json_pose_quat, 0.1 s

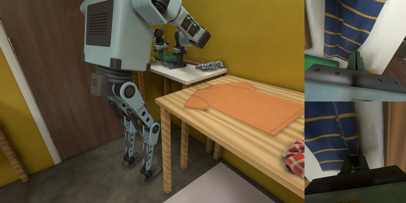R 481 -62 817, 0 1 -100, 97 -26 0, 21. L 439 92 847, 8 -2 -100, -96 27 -9, 2. Base. Camera -597 -796 1127, 63 63 -44, 68 -73 -6
{"right": {"position": [0.481, -0.062, 0.817], "rotation": [0.003, -0.794, -0.608, -0.003], "gripper": 0.021}, "left": {"position": [0.439, 0.092, 0.847], "rotation": [0.027, -0.603, 0.796, -0.034], "gripper": 0.002}, "base": [0.000, 0.000, 0.000]}

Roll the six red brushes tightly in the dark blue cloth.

{"right": {"position": [0.483, -0.060, 0.816], "rotation": [0.002, -0.794, -0.608, -0.002], "gripper": 0.020}, "left": {"position": [0.449, 0.095, 0.859], "rotation": [0.043, -0.606, 0.793, -0.050], "gripper": 0.003}}
